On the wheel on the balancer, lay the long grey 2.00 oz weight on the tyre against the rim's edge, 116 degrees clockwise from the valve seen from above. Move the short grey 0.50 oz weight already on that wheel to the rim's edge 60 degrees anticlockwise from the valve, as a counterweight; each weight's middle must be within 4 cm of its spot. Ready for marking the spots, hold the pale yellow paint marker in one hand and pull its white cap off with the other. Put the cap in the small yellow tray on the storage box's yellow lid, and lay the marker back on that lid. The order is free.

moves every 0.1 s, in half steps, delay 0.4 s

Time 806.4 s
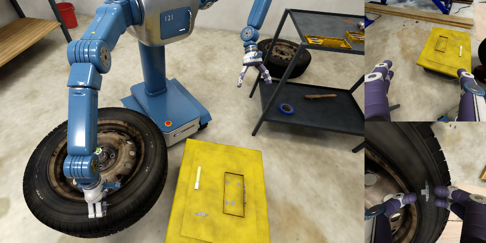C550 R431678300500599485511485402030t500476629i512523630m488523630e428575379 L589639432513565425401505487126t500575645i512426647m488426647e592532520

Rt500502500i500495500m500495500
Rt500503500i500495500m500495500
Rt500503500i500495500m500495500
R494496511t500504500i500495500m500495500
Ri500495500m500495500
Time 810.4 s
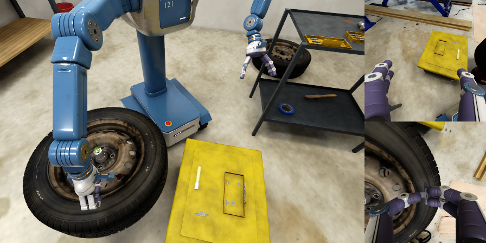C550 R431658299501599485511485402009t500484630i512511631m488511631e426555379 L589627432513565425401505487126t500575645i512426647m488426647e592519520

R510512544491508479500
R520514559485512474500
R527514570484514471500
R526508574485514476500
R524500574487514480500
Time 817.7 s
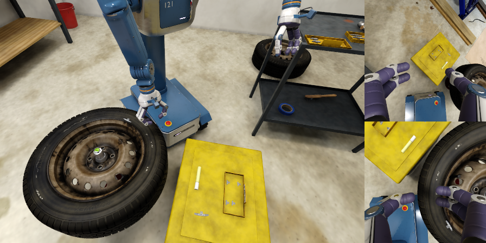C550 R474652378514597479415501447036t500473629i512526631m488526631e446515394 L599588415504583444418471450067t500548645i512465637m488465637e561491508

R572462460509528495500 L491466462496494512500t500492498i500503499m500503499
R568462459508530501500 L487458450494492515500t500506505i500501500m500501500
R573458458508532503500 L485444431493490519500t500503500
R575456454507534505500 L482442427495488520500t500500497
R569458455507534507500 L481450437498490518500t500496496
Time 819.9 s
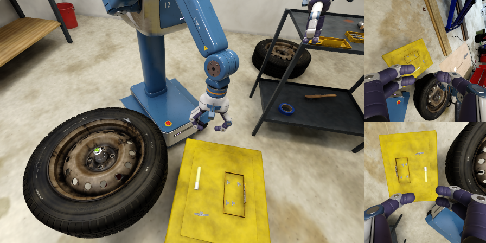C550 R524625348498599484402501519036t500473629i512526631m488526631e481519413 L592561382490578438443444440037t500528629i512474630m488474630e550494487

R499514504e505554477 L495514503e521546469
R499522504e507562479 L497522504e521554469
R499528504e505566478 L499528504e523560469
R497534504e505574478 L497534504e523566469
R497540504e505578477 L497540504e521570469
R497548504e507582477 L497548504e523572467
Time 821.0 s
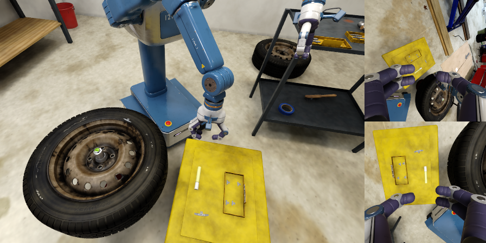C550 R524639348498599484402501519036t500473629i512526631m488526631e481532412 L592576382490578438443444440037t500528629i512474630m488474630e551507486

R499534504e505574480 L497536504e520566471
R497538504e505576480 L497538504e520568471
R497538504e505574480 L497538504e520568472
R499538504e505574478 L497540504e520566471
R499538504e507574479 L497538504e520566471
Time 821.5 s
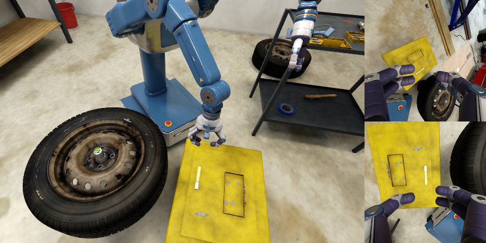C550 R524651348498599484402501519036t500473629i512526631m488526631e482544412 L592587382490578438443444440037t500528629i512474630m488474630e551518486

R498538502e505574480 L498536502e518566472
R498536502e505572480 L498536502e518568472
R499534504e504572482 L497536504e518566472
R499538504e507572481 L497538504e518566472
R499538504e505574480 L497538504e518566472
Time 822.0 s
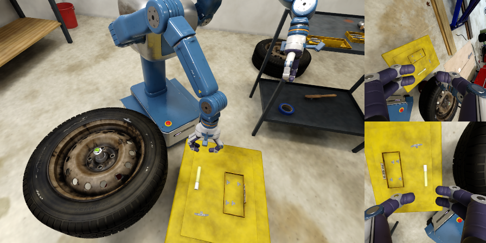C550 R524662348498599484402501519036t500473629i512526631m488526631e482555412 L592598382490578438443444440037t500528629i512474630m488474630e551529486

R498538502e505572480 L498538502e518566472
R498536502e505570480 L498536502e518564472
R497534504e504570482 L497536504e518564474
R499538504e504572482 L497538504e518566474
R499540504e507572481 L497540504e518566474
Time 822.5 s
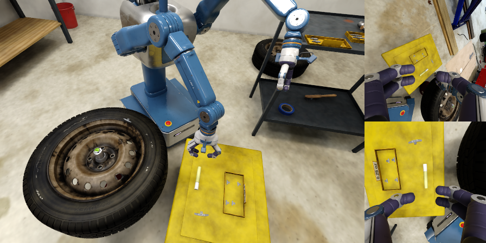C550 R524674348498599484402501519036t500473629i512526631m488526631e482568412 L592610382490578438443444440037t500528629i512474630m488474630e551542486

R498540502e505572480 L498540502e518564472
R498538502e504570482 L498538502e518564474
R500534502e504568482 L500534502e518562474
R499536504e504568482 L497536504e517562476
R497536504e504568482 L497536504e517562476
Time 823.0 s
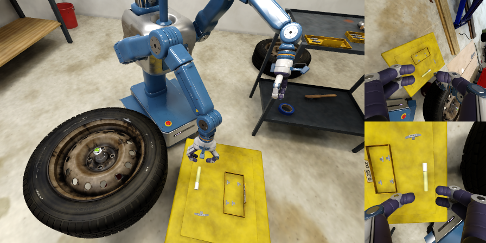C550 R524684348498599484402501519036t500473629i512526631m488526631e482577412 L592621382490578438443444440037t500528629i512474630m488474630e551551486

R497536504e504568482 L498536502e517562476
R497536504e504568482 L498536502e517564476
R500536502e504570482 L497538504e517564476
R500536502e504568482 L499536504e517562476
R497536504e504568482 L500536502e517562476
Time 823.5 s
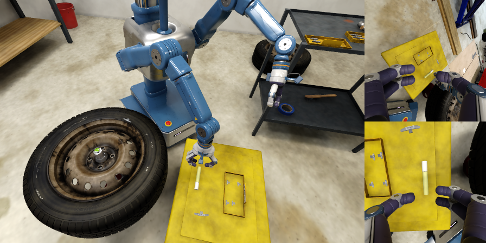C550 R524695348498599484402501519036t500473629i512526631m488526631e482588411 L592631382490578438443444440037t500528629i512474630m488474630e551562485

R497534504e504566484 L498534502e515562476
R500526502e504562486 L498526502e515560478
R500518502e504554486 L497518504e515552478
R500512502e504544484 L497512504e515540478
hold
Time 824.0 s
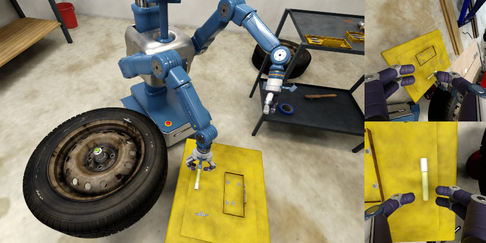C550 R524705348498599484402501519036t500473629i512526631m488526631e482599411 L592642382490578438443444440037t500528629i512474630m488474630e551573485

R497500504
hold
hold
R499506504
R501514506
R503526508
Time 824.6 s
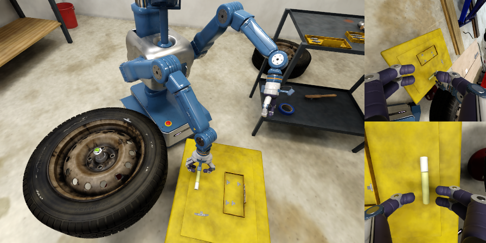C550 R524709348498599484402501519036t500473629i512526631m488526631e481605412 L592645382490578438443444440037t500528629i512474630m488474630e551579486

R503536510
R503540510
R503538508
R501530506
R499520504t500506500i500495500m500495500
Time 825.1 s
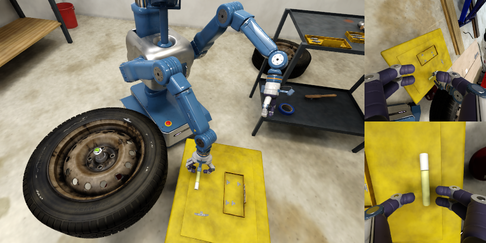C550 R525714349498599484402501519036t500473629i512526631m488526631e482607411 L592646382490578438443444440037t500528629i512474630m488474630e551579486

R497512504
R498506502i500495500m500495500
Rt500503500i500495500m500495501
Ri500495500m500496501
Rt500502500i500495500m500496501
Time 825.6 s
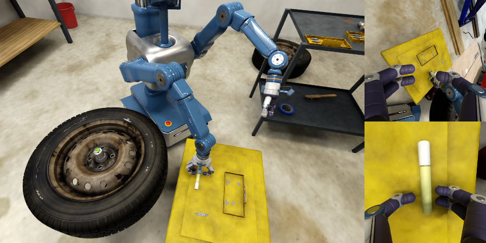C550 R525722350498599484402501519030t500477630i512523631m488523630e485612410 L592646382490578438443444440037t500528629i512474630m488474630e551579486

Rt500503500i500495500m500496501
Rt500503500i500495500
Rt500504500i500495500m500497502
Rt500499500i500499500m500497502
Rm500497502
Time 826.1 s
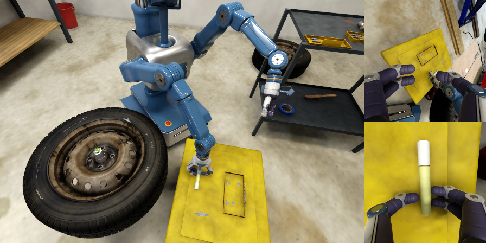C550 R525722350498599484402501519021t500480630i512517631m488517629e485612410 L592646382490578438443444440037t500528629i512474630m488474630e551580486

Rt500502499i500498499m500500501
Rt500506497i500495498m500499500
R500500502t500509496i500493497m500498499
R500496502t500508496m500497499
R500486502t500508496i500493496m500495498
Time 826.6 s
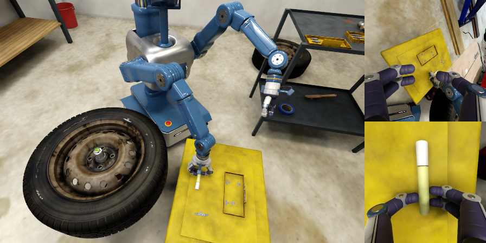C550 R525722350498599484402501519017t500480630i512514631m488514630e485612410 L592646382490578438443444440037t500528629i512474630m488474630e551580486

R498474502
R497464504i500492497
R497464504t500507497
R498470502
R498478502
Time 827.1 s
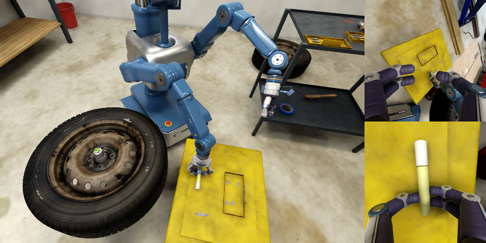C550 R525721350498599484402501519014t500483629i512513631m488514629e485612410 L592646382490578438443444440037t500528629i512474630m488474630e551580486

R500488502
hold
hold
hold
R501492504500496498500t500510495i500491495m500493497 L493502495500502500500
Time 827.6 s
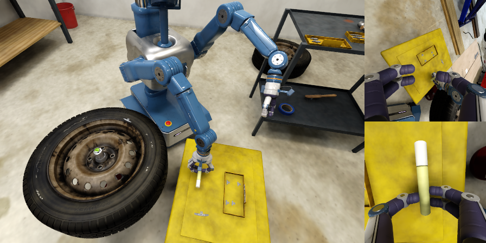C550 R525714350498599484402501519014t500483629i512513631m488514629e483607412 L592646382490578438443444440037t500528629i512474630m488474630e551580486

R505486507499492494500t500516490i500485491m500487493 L486506486500506500500
R513476508499486490500t500521485i500481487m500483490 L473514474500512500500
R519466511500480488500t500521485i500480487 L461520462498518502500
R524456513498474484500t500522486m500482490 L449528448498522502500
R528450516497472481500t500521486 L438534439498528502500
R528450516497472479500 L434534438496528501500
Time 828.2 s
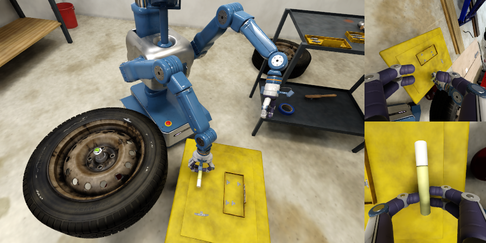C550 R526712350500599483401503517013t500484629i512513631m488513629e483606413 L591646381488578438442444441037t500528629i512474630m488474630e551580484

R530450516497470479500 L434534440494528501500
R528452518495470479500 L440530449494524501500
R528452518495470479500 L449526461494520503500
R528452518495470481500 L463516477496514501500
R528452518493470479500 L477508489498508502500
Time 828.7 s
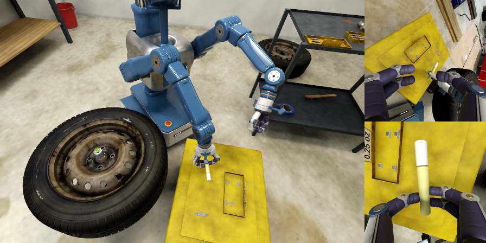C550 R534701353519597483402518493012t500484629i512513630m488513629e480597418 L576655366474577441431443455037t500528629i512474630m488474630e549591470

R526452520493470479500 L486502496498504502500
R526452520493470479500
R526456520493472479500
R526458520491472477500
R522462517491476479500
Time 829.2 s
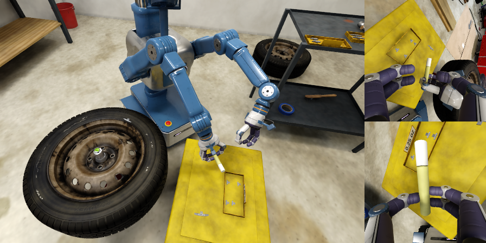C550 R542688358541590486413535466012t500484629i512513630m488513629e476590422 L565661355464575444425441469037t500528629i512474630m488474630e548600461

R516468516492480483500
R511476512496486487500
R507486507497492494500
R503494505499496496500 L497500506
R499496504
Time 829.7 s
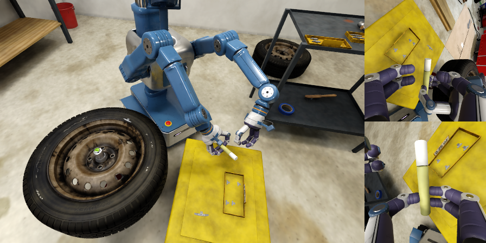C550 R550677362561579493433546443012t500484629i512513630m488513629e473586424 L564661355463574444426440470037t500528629i512474630m488474630e548601461

Rt500521487m500482489
hold
hold
hold
R497500504
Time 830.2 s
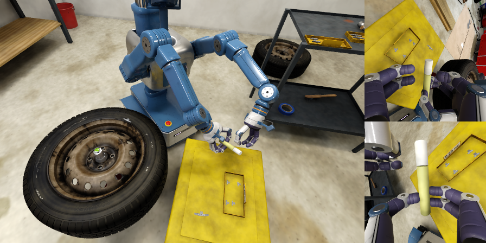C550 R552673364566575495440549437012t500484629i512513630m488513629e472585425 L564661355463574444426440470037t500528629i512474630m488474630e548601461

hold
R499500504
hold
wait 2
L494502501
L490506497498502498500
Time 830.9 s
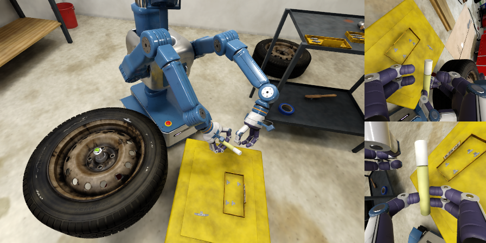C550 R552673364566575495440549437012t500484629i512513630m488513629e472585425 L564661355463574444426440470037t500528629i512474630m488474630e548601461

L485514492
L480520487498502498500
L480522487
L483518490t500495500i500505500m500505500
L489512494
Ri500480488m500482488 L492508499i500505500m500505500
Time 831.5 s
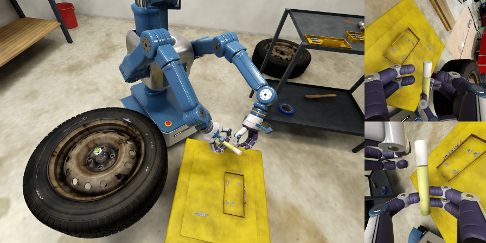C550 R552673364566575495440549437012t500484629i512513630m488513629e472585425 L562664352464574444424441471037t500528629i512474630m488474630e547603459

Lt500497500i500505500m500505500
Lt500498500i500505500m500505500
L497498506t500497500i500505500m500505500
Lt500497500i500505500m500505500
Lt500496500i500505500m500505500
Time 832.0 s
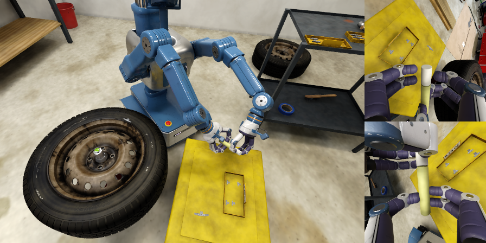C550 R552673364566575495440549437012t500484629i512513630m488513629e472585425 L560668350464574444424441471028t500523630i512479630m488479630e546606457

Lt500496500i500505500m500505500
Lt500496500i500505500m500505500
Lt500497498i500503499m500503499
Lt500488492i500509494m500509494
Lt500480485i500516489m500515489
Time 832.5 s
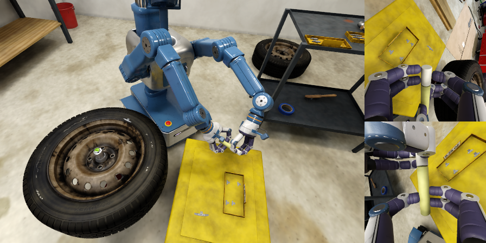C550 R552673364566575495440549437012t500484629i512513631m488513629e472585425 L560668350464574444424441471017t500519630i512485631m488486631e546606457

Lt500479484i500517488m500517488
Lt500478485i500518489m500518489
Lt500479487m500518490
R497498504 L497498504
R495498505 L500496502
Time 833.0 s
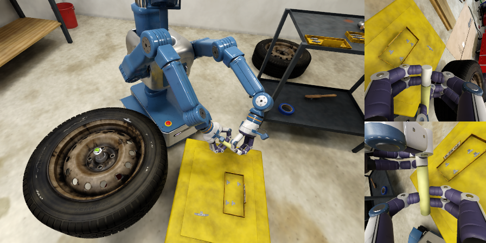C550 R552673364566575495440549437012t500484629i512513631m488513629e472585425 L560668350464574444424441471012t500517628i512487629m488488629e546606457

R492502511 L502496500
R490504515 L505494497
R487506520 L507488491
R489504519 L505492493
R490504515 L504494499
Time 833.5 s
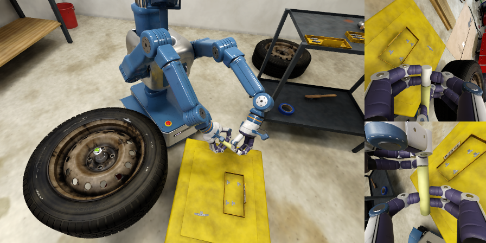C550 R552673364567574495440549437012t500484629i512513631m488513629e472585425 L560668349464574444424441471012t500516628i512487630m488488630e546607457

R492502511 L502496502
hold
R499498506
hold
hold
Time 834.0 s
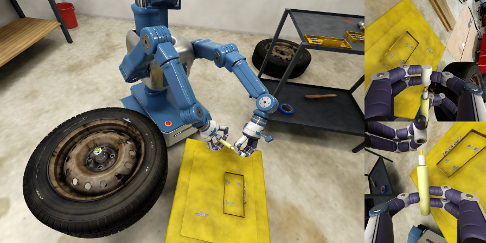C550 R549675367566575495440549437012t500484629i512513631m488513629e471583427 L563666346464574444424441471011t500516628i512488630m488488630e549613455

Lt500480487i500519489m500519488
hold
hold
L495498507
hold
L495500509
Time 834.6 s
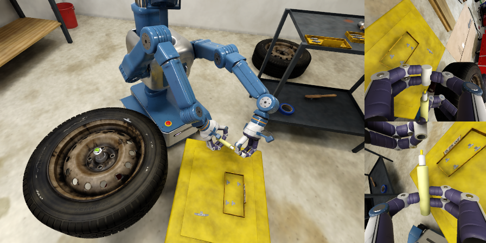C550 R549675368566575495440549437012t500484629i512513631m488513629e471583428 L563666346464574444424441471011t500516628i512488630m488488630e550614454

hold
hold
R496504501502502502500t500518490i500482489m500484489 Lt500482489i500516491m500516490
R492508497503506506500t500514493i500485491m500486491 Lt500485492i500513493m500514492
R489516492505512511500t500512494i500487492m500488492 Lt500487493i500511494m500512493
R483526490506516515500t500512495i500488494m500489494 Lt500488494i500510495m500511494
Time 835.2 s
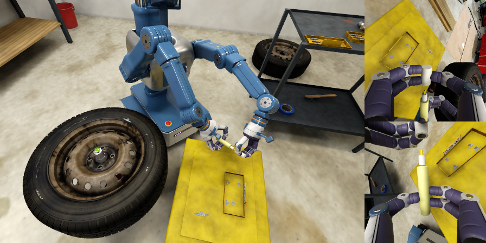C550 R549675368566575495440549437012t500484629i512513631m488513629e471583428 L563666345464574444424441471011t500516629i512488630m488488630e550615454

R480534485507522519500t500511495i500489495m500491495 L495506509498504498500t500489494i500509495m500510494
R478536483507526521500t500511495i500490495 L497516508499506492500t500490494i500508496m500509495
R474542480507528521500t500510494i500491495m500492495 L501530508498508486500t500490494
R472542482507530521500m500492496 L501542506495512479500t500490495m500508496
R472542482507530521500t500510495 L503554505494516473500
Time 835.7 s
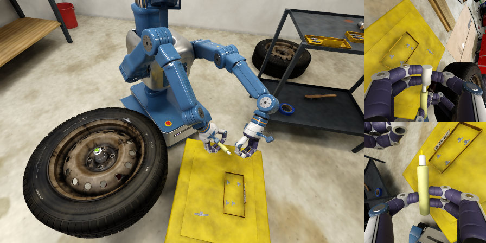C550 R546681365556582492428545447013t500483631i512512631m488512628e473585426 L563666345464574444424442472012t500518630i512488630m488488630e550615454

R474544482507530521500i500492496m500493496 L506562503494518469500t500491495i500507497
R472546482507530521500 L508566503494520469500m500507496
R472544484505530521500 L506568503494520469500
R472542484505530521500 L506570503494518467500
R472544484505532521500 L504574501494516467500
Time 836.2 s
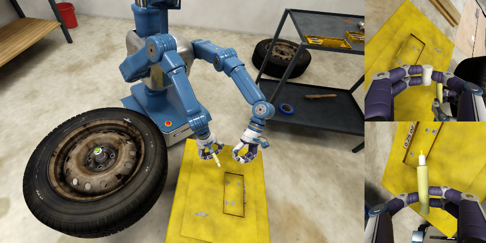C550 R539692359538592486410532470013t500482631i512512631m488512629e476589423 L565677344472578445412456483013t500518630i512488630m488488630e549618453

R472544484503532519500 L502572500494514471500
R472544484501530518500 L500564502493512475500
R476546487500526518500 L497544504497506481500
R481544491500520514500 L497526506498502488500
R486542496499514508500
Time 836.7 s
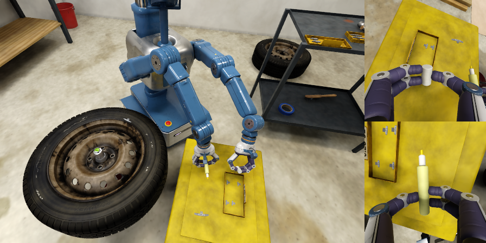C550 R531705354515598484401515499013t500482631i512512631m488512629e480598417 L568697342486582445401484501013t500518630i512488630m488488630e547625449

R492538499499508504500 L495500509
R498530502
R498520502m500494497
R497512504
R499506504
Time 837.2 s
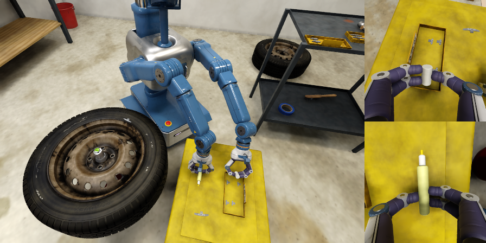C550 R526718350499599484402502518013t500482631i512512631m488512629e484608411 L569707341495582443400497505013t500518630i512488630m488488630e545630448

hold
hold
hold
hold
L497498508
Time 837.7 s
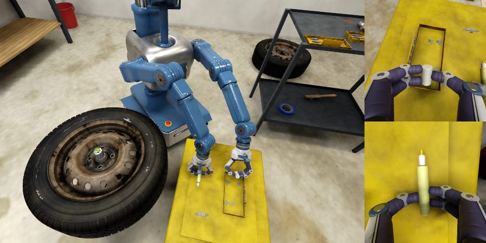C550 R526722350499599484402502519013t500483630i512512631m488513629e485612410 L569707341495582443400497505013t500518630i512488630m488488630e545630448

hold
L497500510m500506497
hold
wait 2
R497500504t500505498i500496499m500497499
R497498504t500501500i500499500m500499500
